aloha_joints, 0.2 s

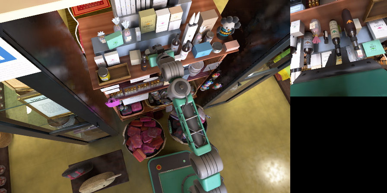R joints -9 21 12 48 5 46 -1, 796 90 146, 80 6 -60, -8 100 0, 18. Torso joints 580. Camera 310 253 950, 29 -8 -95, -22 -97 1
[-0.151, 0.367, 0.215, 0.832, 0.085, 0.801, -0.016, 0.16, 0.580]

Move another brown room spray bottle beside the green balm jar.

[-0.151, 0.357, 0.223, 0.845, 0.085, 0.789, -0.016, 0.35, 0.580]
